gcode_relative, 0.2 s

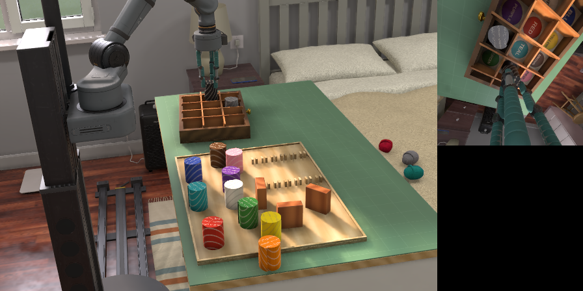R 455 346 118, 0 0 -100, -42 -91 0, 40. Base. Camera 156 -1715 861, 14 89 -44, 98 -18 -5

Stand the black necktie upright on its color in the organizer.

G91 G1 X-0.2 Y0.3 Z-23.9 A0.0 B0.0 C0.0 S39.6
